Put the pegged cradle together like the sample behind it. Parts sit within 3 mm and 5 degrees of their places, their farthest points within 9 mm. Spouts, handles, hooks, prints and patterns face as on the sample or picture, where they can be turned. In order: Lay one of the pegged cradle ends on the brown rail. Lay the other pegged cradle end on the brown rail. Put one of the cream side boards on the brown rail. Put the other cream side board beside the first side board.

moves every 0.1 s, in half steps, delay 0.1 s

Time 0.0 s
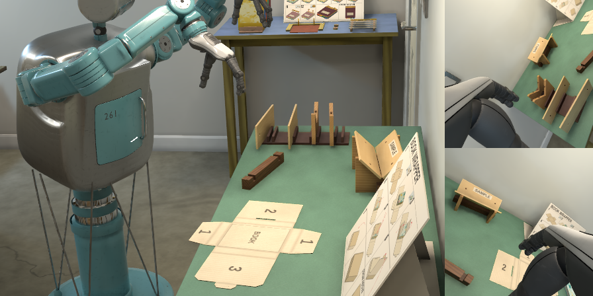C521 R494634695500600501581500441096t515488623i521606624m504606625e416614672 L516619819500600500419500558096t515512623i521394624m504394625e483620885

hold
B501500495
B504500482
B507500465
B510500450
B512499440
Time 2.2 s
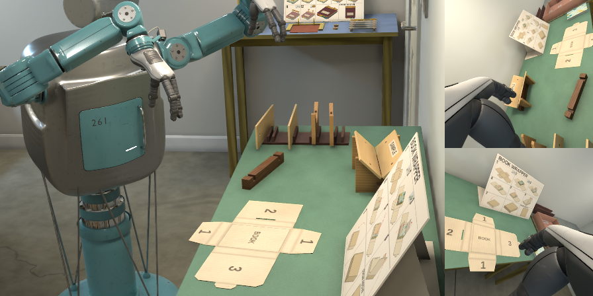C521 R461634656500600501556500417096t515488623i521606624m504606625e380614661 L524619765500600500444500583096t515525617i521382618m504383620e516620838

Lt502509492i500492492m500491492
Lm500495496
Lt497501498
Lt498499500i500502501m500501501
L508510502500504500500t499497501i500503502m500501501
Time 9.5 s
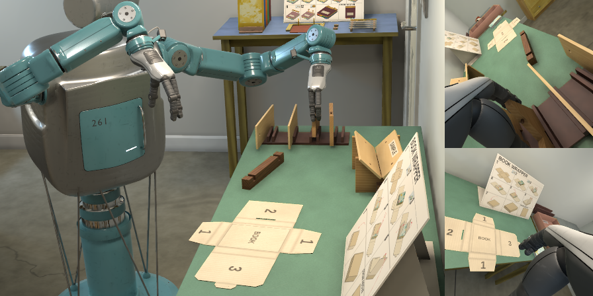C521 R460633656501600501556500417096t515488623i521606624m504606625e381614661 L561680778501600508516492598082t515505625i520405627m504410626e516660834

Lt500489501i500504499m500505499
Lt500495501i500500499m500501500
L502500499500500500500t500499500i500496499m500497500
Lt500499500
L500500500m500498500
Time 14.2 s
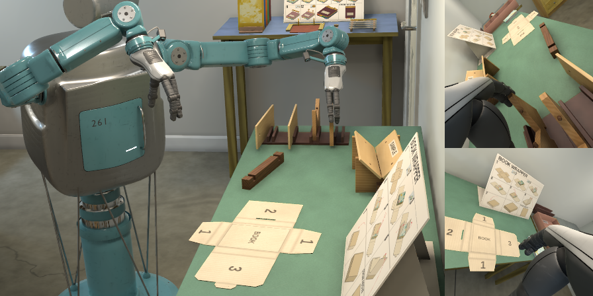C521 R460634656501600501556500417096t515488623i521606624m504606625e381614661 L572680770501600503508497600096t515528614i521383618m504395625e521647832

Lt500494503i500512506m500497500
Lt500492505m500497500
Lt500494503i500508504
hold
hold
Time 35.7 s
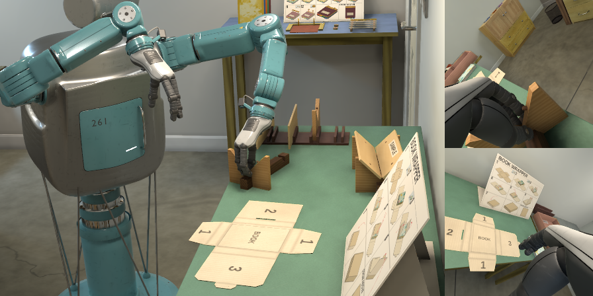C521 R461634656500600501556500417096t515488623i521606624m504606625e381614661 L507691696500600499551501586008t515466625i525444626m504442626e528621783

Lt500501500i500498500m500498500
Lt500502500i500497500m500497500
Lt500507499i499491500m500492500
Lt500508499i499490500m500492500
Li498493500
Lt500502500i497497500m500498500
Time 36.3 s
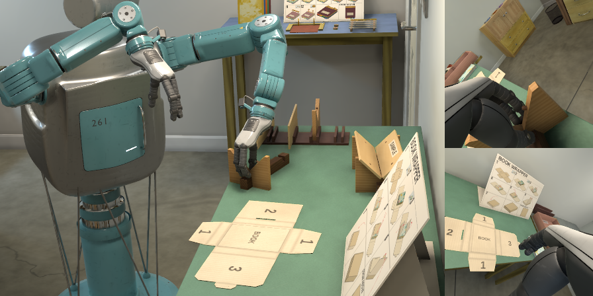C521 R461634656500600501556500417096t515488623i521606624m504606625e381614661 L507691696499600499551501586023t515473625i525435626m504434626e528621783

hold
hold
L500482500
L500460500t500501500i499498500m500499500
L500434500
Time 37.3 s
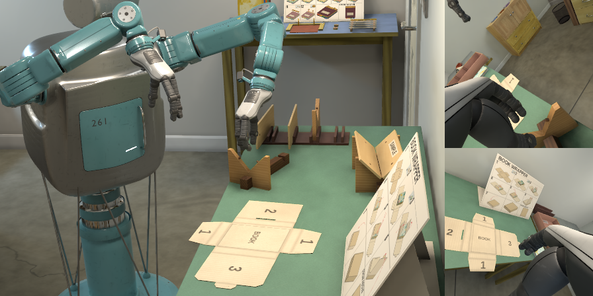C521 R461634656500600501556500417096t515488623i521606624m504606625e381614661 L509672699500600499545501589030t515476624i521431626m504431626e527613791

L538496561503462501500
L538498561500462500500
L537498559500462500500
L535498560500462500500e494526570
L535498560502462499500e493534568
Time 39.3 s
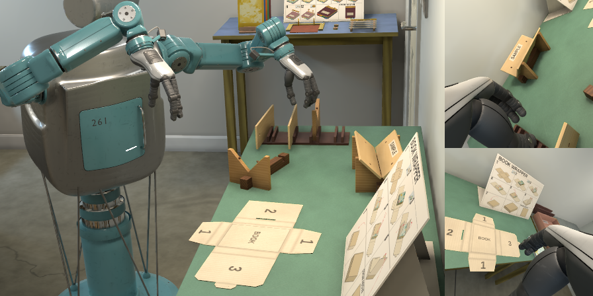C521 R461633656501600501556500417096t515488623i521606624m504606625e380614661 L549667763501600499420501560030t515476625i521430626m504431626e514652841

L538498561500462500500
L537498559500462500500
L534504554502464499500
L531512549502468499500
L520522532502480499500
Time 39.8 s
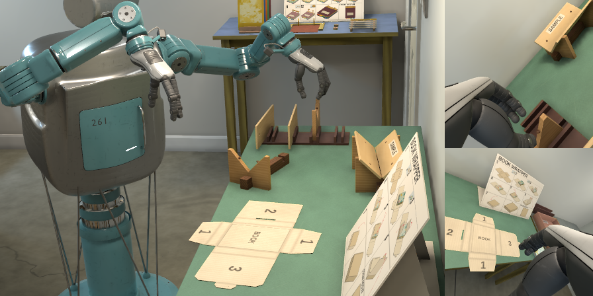C521 R461634656500600501556500417096t515488623i521606624m504606625e380614661 L559667779501600499405501531030t515476625i521430626m504431626e510658843

L510530515500490500500
L503522505
hold
hold
hold
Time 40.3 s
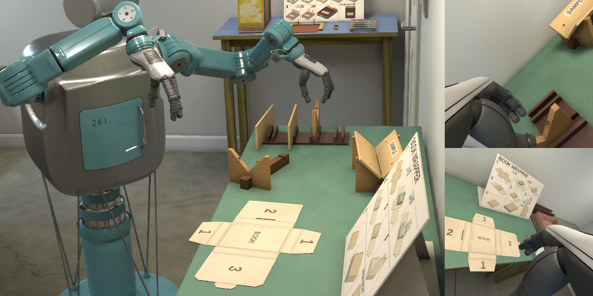C521 R461634656500600501556500417096t515488623i521606624m504606625e380614661 L562672783501600499402501521030t515476625i521430626m504431626e508661845

L499514498
L499528498501500502500
L500542500e486510511
L500550500
L498550501
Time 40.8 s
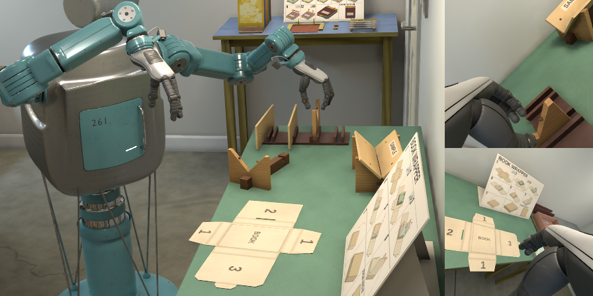C521 R461634656500600501556500417096t515488623i521606624m504606625e380614661 L561679783500600500402500521030t515476625i521430626m504431626e506662846

L500544500502502499500t500496500i500504500m500503500
L500538500t500494500i500507500m500506500
L500532500500500500500
L500518500t500495500i500507500m500506500
Lt500496500i500507500m500506500
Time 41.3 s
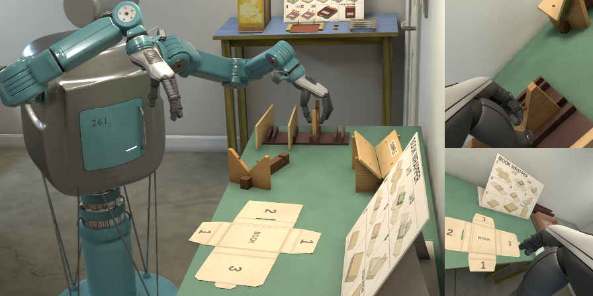C521 R461634656500600501556500417096t515488623i521606624m504606625e380614661 L561689783500600500402500521018t515470625i521437626m504436626e502666847

Lt500495500i500507500m500506500
Lt500495500i500507500m500506500
Lt500499500i500503499m500506500
Lt500495499i500506498m500502499
L498502501t502484495i499512495m500504497
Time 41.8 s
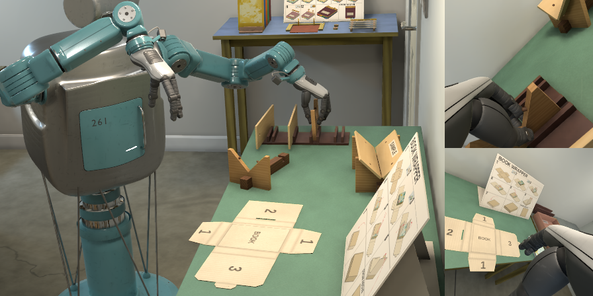C521 R461634656500600501556500417096t515488623i521606624m504606625e381614661 L561689783500600500402500521009t515467625i521444626m504444626e502666847

Lt503474490i499517493m500506496
Lt503472488i499519492m500508496
Lt503474489
Lm501508496
L499490498t500474489
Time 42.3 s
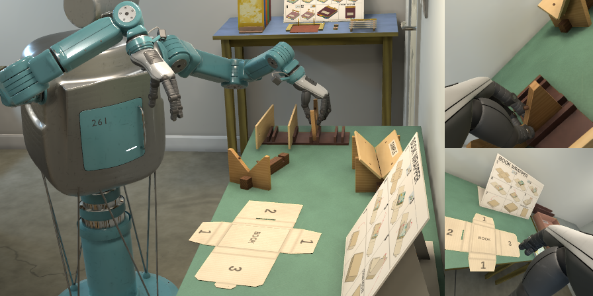C521 R461634656500600501556500417096t515488623i521606624m504606625e381614661 L562689783500600500402500521006t518466625i528445626m503445625e502667847

L499472498
L499444498
L500418500i491519491
L497402495500504500500
L493396488500510500500
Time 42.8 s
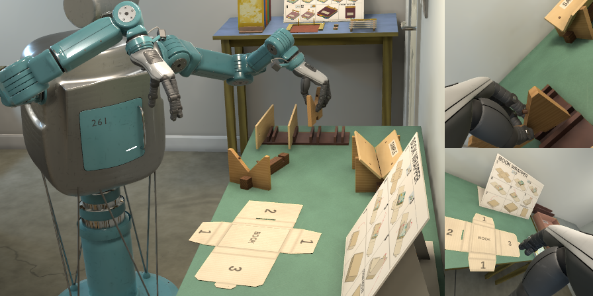C521 R461634656500600501556500417096t515488623i521606624m504606625e380614661 L561676783500600500402500521006t516466625i525447626m504443626e506663846

L488416477500520500500i495517492
L482454467500532500500
L477484460500538500500
L475498457500540500500t504473489
L475502457500540500500e504488500
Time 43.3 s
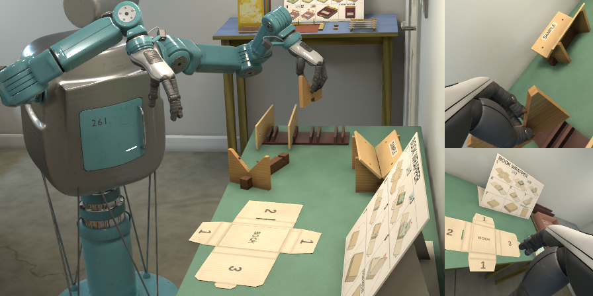C521 R461634656500600501556500417096t515488623i521606624m504606625e380614661 L557662775501600500410500544006t515466625i524446626m504443626e512655842

L475504457500540500500
L475504457498538501500
L475502457498538501500
L475502457498540501500
L475502457500540500500
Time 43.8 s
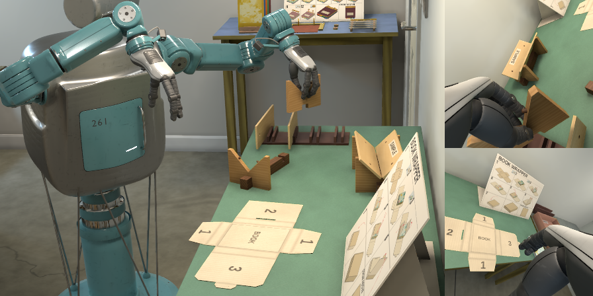C521 R461634656500600501556500417096t515488623i521606624m504606625e381614661 L550662764501600500432500573006t515466625i524446626m504443626e514652841

L475502457500540500500
L474502455498540501500
L475502457498540501500
L475504457500538500500t505473488i496518491m501510495
L475504457500538500500
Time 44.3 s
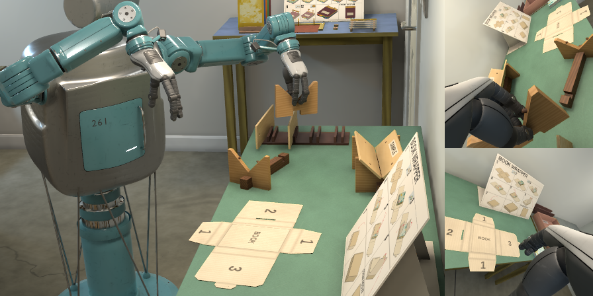C521 R461634656500600501556500417096t515488623i521606624m504606625e381614661 L543663752500600500463500593006t515466625i523446626m504443626e517645839

L475502457498540501500
L475502457498540501500t505474489i502518492m500506497
L475502457498538501500
L475502457499538498500
L475502457499540498500t503474489i499520491
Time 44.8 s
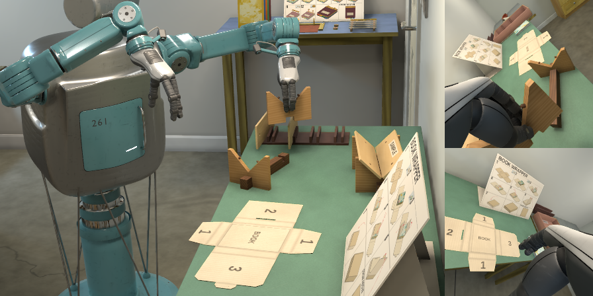C521 R461634656500600501556500417096t515488623i521606624m504606625e381614661 L537664741500600500497500600005t517465624i521444626m505445625e521633833

L475504457498540501500
L476506458498540501500
L479514463500540500500i491519491m499511496
L482526471500540500500
L487542480498538501500
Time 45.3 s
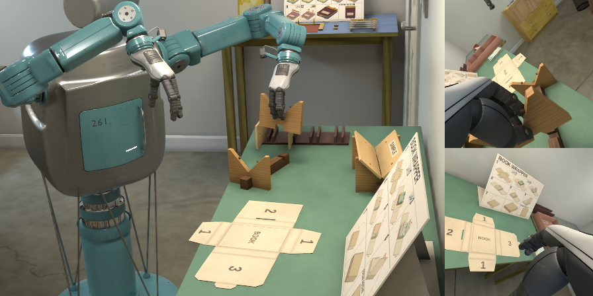C521 R461634656500600501556500417096t515488623i521606624m504606625e381614661 L531666730500600500534500594006t515465624i524446626m504442626e524619822

L493554488498536501500t506473489i497518491m501510495
L497554495500530500500
L499544498499522498500i500518492m501508496
L500528500499512498500i502517493m501505497
L501512502500506500500t503473489i499519492
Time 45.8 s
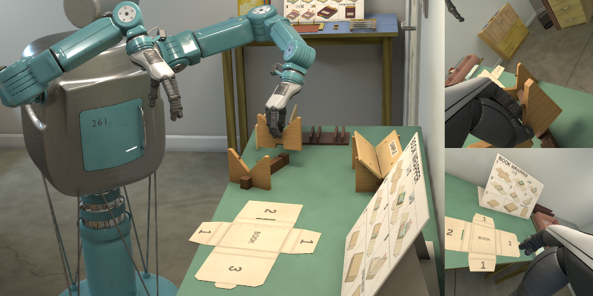C521 R461634656500600501556500417096t515488623i521606624m504606625e381614661 L529679728500600499558501582006t517465624i524445626m505444625e527619813

Li495520490m500507496
Li500520491m500506497
hold
hold
L499500498500504500500
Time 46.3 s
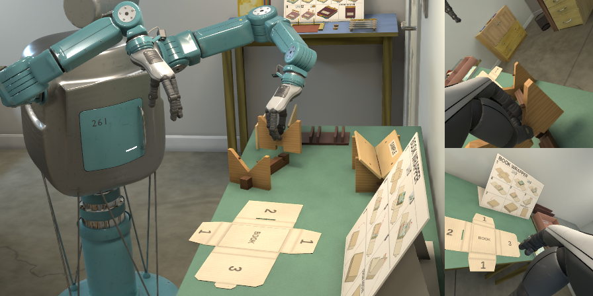C521 R461634656500600501556500417096t515488623i521606624m504606625e381614661 L529679728499600499558501581005t516465624i520444626m505444625e527619813

L499500498498510501500
L500502500498516504500
L500506500498518504500
L500508500499516503500
L499508498498510501500
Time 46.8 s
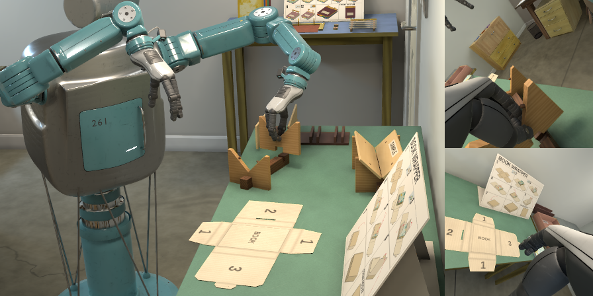C521 R461634656500600501556500417096t515488623i521606624m504606625e381614661 L529680728497600498567504574005t516465624i519444626m505444625e528620811

L498510501500506500500
L500512500
L500508500t502474489
L500504500
hold
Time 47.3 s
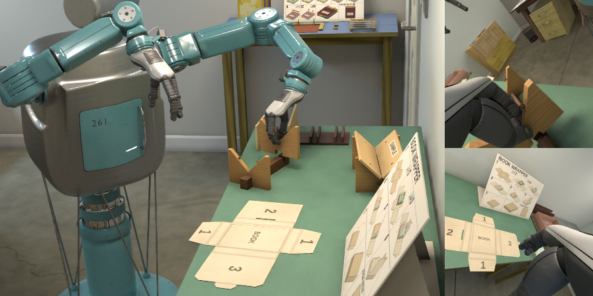C521 R461634656500600501556500417096t515488623i521606624m504606625e381614661 L529683727497600498570504571005t516465624i519444626m505444625e528620809

hold
hold
L500500500498496501500
L500500500497492499500
L499500503499490498500
L498500501499490498500
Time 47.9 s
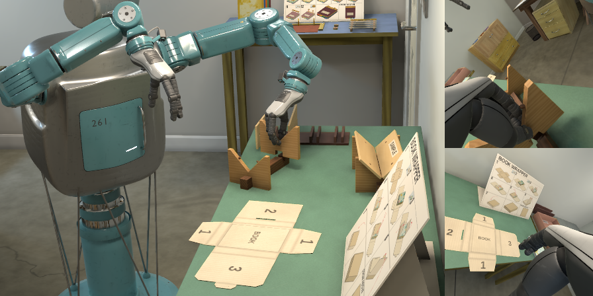C521 R461634656500600501556500417096t515488623i521606624m504606625e381614661 L529683728497600497567504574005t515465624i519444626m505444625e528621810

hold
L500500500
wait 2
L500502500
L500506500
L500510500
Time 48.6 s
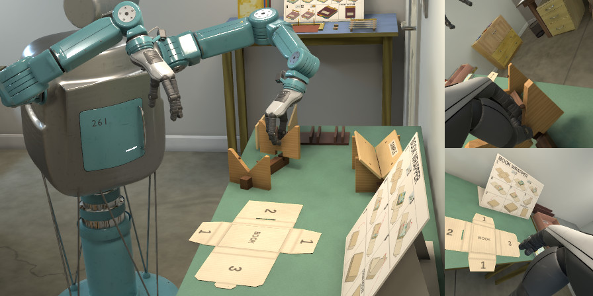C521 R461634656500600501556500417096t515488623i521606624m504606625e381614661 L529683728498600496565504576005t515465624i519444626m505444625e528621812

L500512500
L500512500
L501512502
L501510502
hold
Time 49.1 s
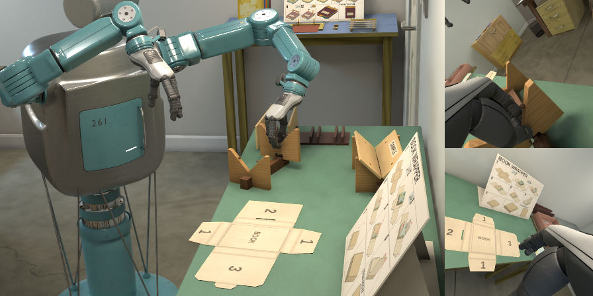C521 R461633656500600501556500417096t515488623i521606624m504606625e381614661 L529686728498600496565504576005t515465624i519444626m505444625e528622811

hold
L502510499502500503500t502474489m500506498
L502514496504498502500
L501518497
L501518502
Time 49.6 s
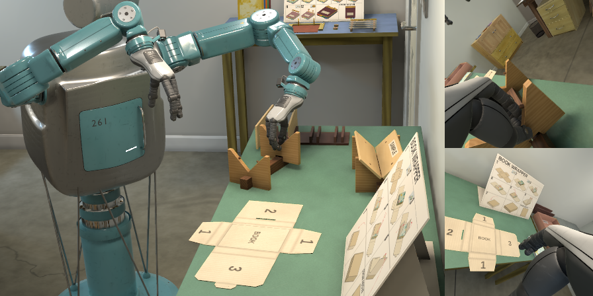C521 R461634656500600501556500417096t515488623i521606624m504606625e381614661 L529687727497600497564504577005t515464624i519444626m505444625e528622810

L499518503
L501518502501500502500
L500518500
L500518500
L501518502
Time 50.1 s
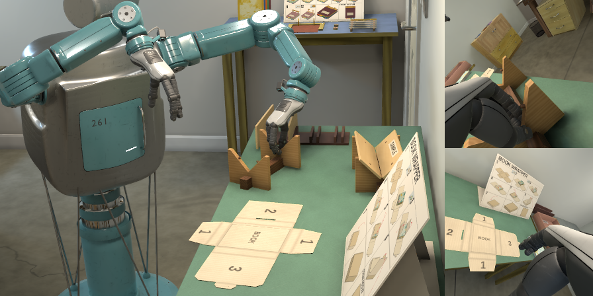C521 R461634656500600501556500417096t515488623i521606624m504606625e381614661 L529690727496600498564504577005t515464624i519444626m505444625e528623810

L501516502
L500512500
L500510500
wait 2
L500504500t501487496i500510497m500503499
L500500500498500501500t500499500i500501500m500501500
Lt500501500i500499500m500499500
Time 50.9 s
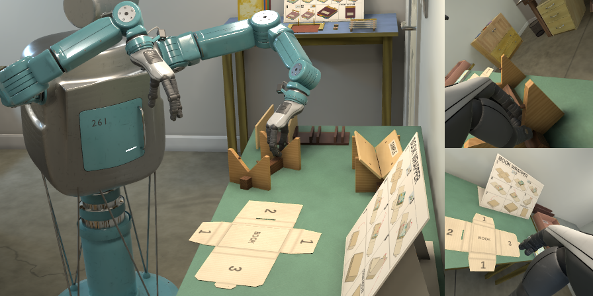C521 R461634656500600501556500417096t515488623i521606624m504606625e381614661 L529691727496600498564504577006t515465624i519444626m505444625e528623809

L500500500t500501500i500499500m500498500
Lt500501499i500498499m500497499
Lt500502500i500497500m500497500
Lt500508499i500490499m500492500
Lt501509500i501490499m500491500
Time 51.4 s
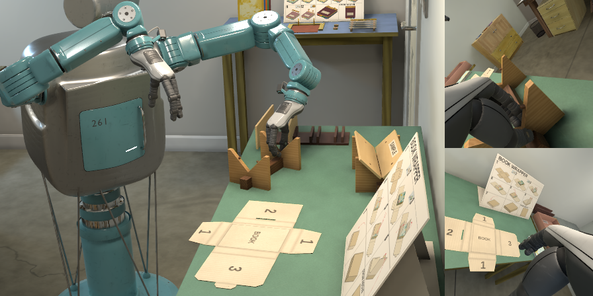C521 R461634656500600501556500417096t515488623i521606624m504606625e381614661 L529691727496600497564505577013t514468624i519440626m505440625e528623810

Lt501505500
Li501498500
hold
hold
L500482500
L500462500
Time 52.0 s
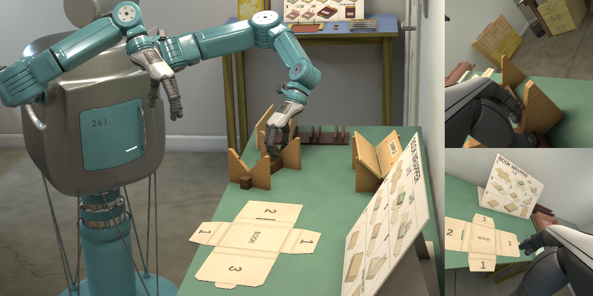C521 R461634656500600501556500417096t515488623i521606624m504606625e381614661 L529691727496600497564505577028t515475624i521432625m505432625e528623810

L499436498
L500418500t500498500i501502500m500502500
L500408500t500494499i500503499m500501499
L500412500t500498500i500501500m500501500
L500430500t500495499i500503500m500501500
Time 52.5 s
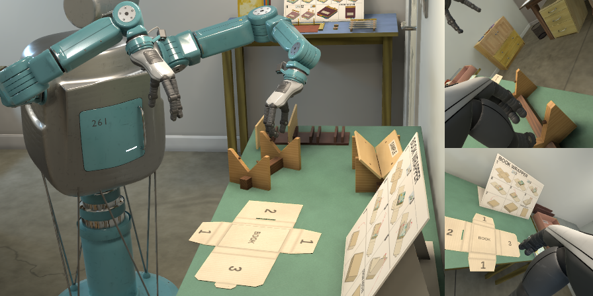C521 R461634656500600501556500417096t515488623i521606624m504606625e381614661 L529674727496600496564505577024t515473624i521434625m505433625e527619812

L500452500t501489497i500507498m500504499
L500476500t500499500i500501500m499500500
Lt499505502i500497501m500499501
hold
Lt500504501
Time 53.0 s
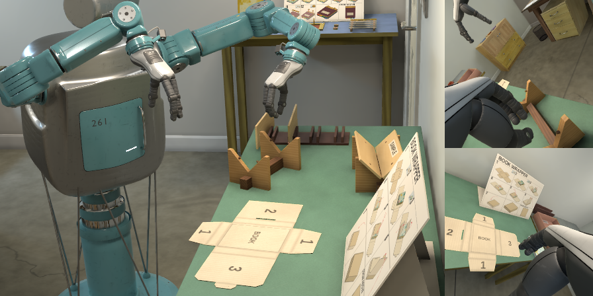C521 R461634656500600501556500417096t515488623i521606624m504606625e381614661 L529663727496600497564505577018t515468624i521436625m504434625e526615812

hold
B501498501
B505493502
L499500498 B510485504
B516477507
B521470509
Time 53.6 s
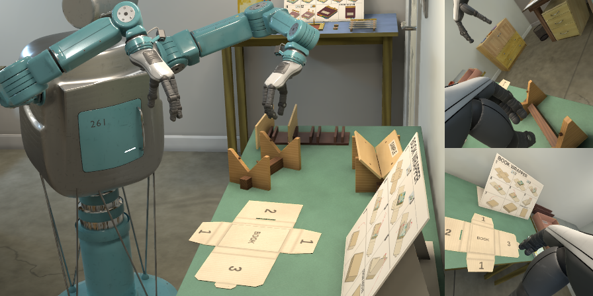C521 R460633653500600501557500418096t515488623i521606624m504606625e380614658 L528663725496600496563505577023t515472625i521434625m505433625e524615810

B526464510
B530459512
B533454514
B536450515
B538447516
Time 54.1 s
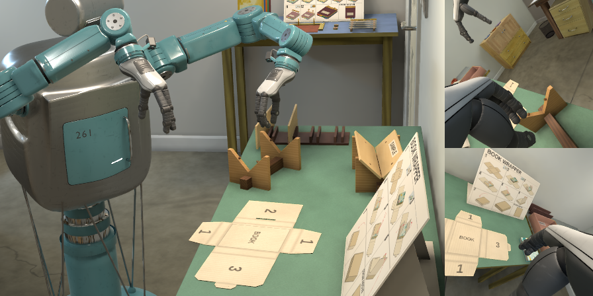C521 R457634632500600501560500420096t515488623i521606624m504606625e377614633 L522663707496600496560505580023t515472625i521434625m505433625e515615791

B539446516
B539445517
B539446517
B538447516
B536450515
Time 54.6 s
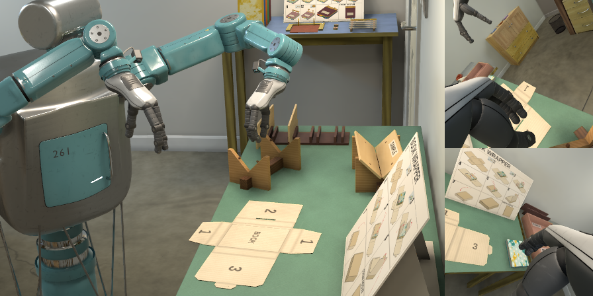C521 R455634601500600501565500424096t515488623i521606624m504606625e374614598 L514663680497600496555505583023t515472625i521434625m505433625e502615764

B533453514
B530458512
B526464511
B521470509
B516477507
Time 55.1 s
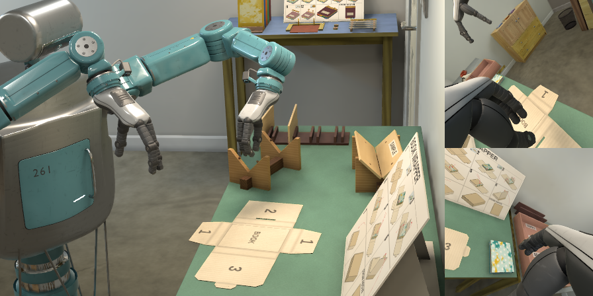C521 R454634576500600501569500428096t515488623i521606624m504606625e374614568 L509663658497600496551505586023t515472625i521434625m505433625e493615741

B511484505
B506492502
hold
hold
hold
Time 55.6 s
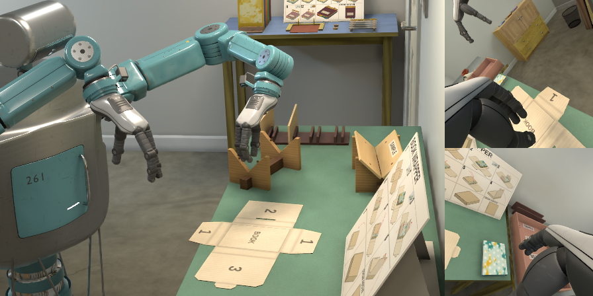C521 R454634568500600501570500429096t515488623i521606624m504606625e374614559 L508663651497600496549505587023t515472625i521434625m505433625e490615734

hold
hold
L505500516500494500500
L511500536500486500500
L516502559500476500500
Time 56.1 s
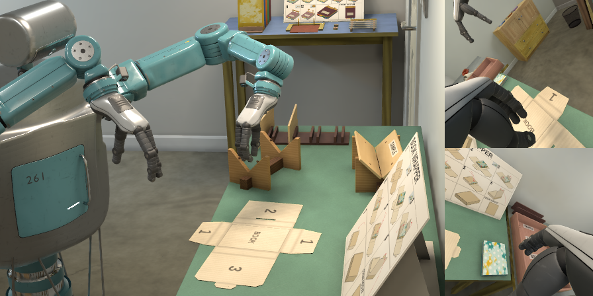C521 R454634568500600501570500429096t515488623i521606624m504606625e374614560 L509663652497600496548505588023t515472625i521434625m505433625e490616735

L519502575501468502500
L522504588503462501500
L524504591503460501500
L525504593503460501500
L526502595503460501500
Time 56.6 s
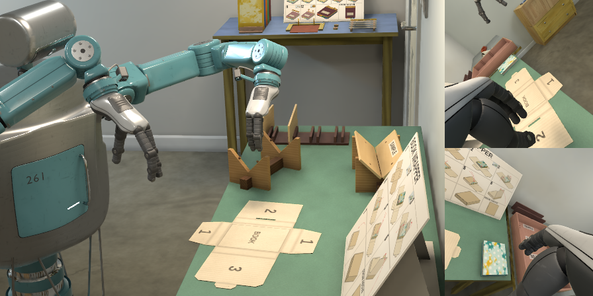C521 R454634568500600501570500429096t515488623i521606624m504606625e374614559 L514664672498600496521505598023t515472625i521434625m505433625e482631753

L526502595503460501500
L526502595503460501500e464566525
L526502595503460501500
L524502596503460501500
L524502596502460499500
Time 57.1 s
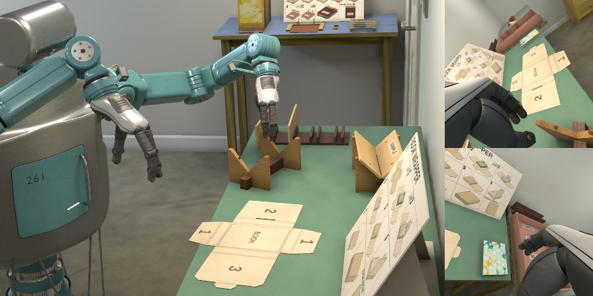C521 R454634568500600501570500429096t515488623i521606624m504606625e374614559 L521664696498600496484504599023t515472625i521434625m505433625e473652761

L527502596504460500500
L527502596504460500500
L526500595503460501500
L526500595503460501500
L526500595503462501500
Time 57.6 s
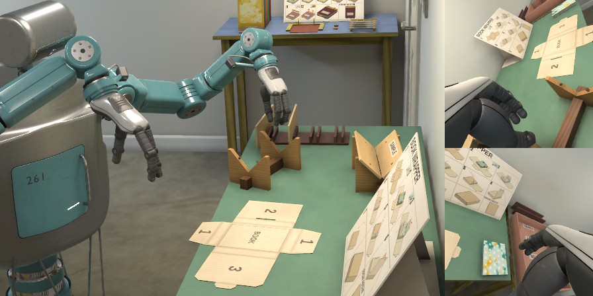C521 R454634568500600501570500429096t515488623i521606624m504606625e374614559 L528665721499600496450503586023t515472625i521434625m505433625e466661763

L526502595504462500500
L526502595504460500500e486496511
L526502595504460500500
L526500595502460499500
L526500595502460499500
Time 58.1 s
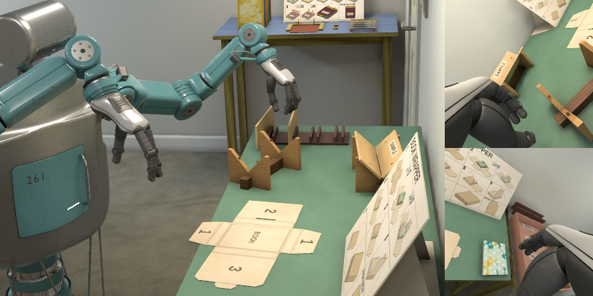C521 R454633568500600501570500429096t515488623i521606624m504606625e374614559 L534666746499600498422501563023t515472625i521434625m505433625e462662765

L526502595504460500500
L528502593504460500500
L527504592504462500500
L524524579503468501500
L519544561502474499500
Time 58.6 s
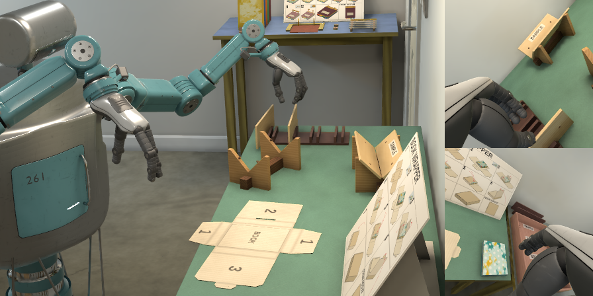C521 R454634568500600501570500429096t515488623i521606624m504606625e374614559 L541667771499600499405500531023t515472625i521434625m505433625e463659766

L511550533503484498500
L505542511
L501524502502500499500
hold
hold
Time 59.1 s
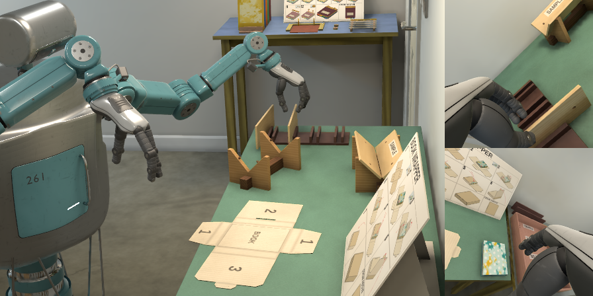C521 R454634568500600501570500429096t515488623i521606624m504606625e374614559 L543677779500600500402500519023t515472625i521434625m505433625e461662766

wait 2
L502510499
L502522499
L500534500
L500538500t500496500i500503500m500503500
L500534500t500494500i500505500m500505500e487512501
